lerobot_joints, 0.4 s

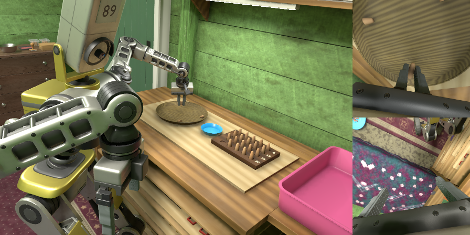R joints 159 75 -131 117 -65 107 -141, 318 -346 254, 0 0 -100, 0 100 0, 110. L joints 53 114 -72 104 -98 72 -76, 231 622 68, -4 29 -96, -96 -28 -4, 15. Torso joints 339. Base. Camera 487 -716 636, -18 88 -43, 97 23 6
{"right_j1.pos": 158.8, "right_j2.pos": 75.1, "right_j3.pos": -131.2, "right_j4.pos": 116.8, "right_j5.pos": -64.6, "right_j6.pos": 106.6, "right_j7.pos": -140.6, "right_grip.pos": 100, "left_j1.pos": 53.1, "left_j2.pos": 113.7, "left_j3.pos": -72.0, "left_j4.pos": 104.4, "left_j5.pos": -97.6, "left_j6.pos": 71.5, "left_j7.pos": -76.5, "left_grip.pos": 13, "t1.pos": 338.6, "forward.pos": 0.0, "left.pos": 0.0, "turn_left.pos": 0.0}

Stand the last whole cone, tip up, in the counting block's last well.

{"right_j1.pos": 158.8, "right_j2.pos": 75.1, "right_j3.pos": -131.2, "right_j4.pos": 116.8, "right_j5.pos": -64.6, "right_j6.pos": 106.6, "right_j7.pos": -140.6, "right_grip.pos": 100, "left_j1.pos": 60.7, "left_j2.pos": 110.9, "left_j3.pos": -72.4, "left_j4.pos": 103.3, "left_j5.pos": -74.9, "left_j6.pos": 64.5, "left_j7.pos": -75.0, "left_grip.pos": 10, "t1.pos": 338.6, "forward.pos": 0.0, "left.pos": -0.1, "turn_left.pos": 0.0}
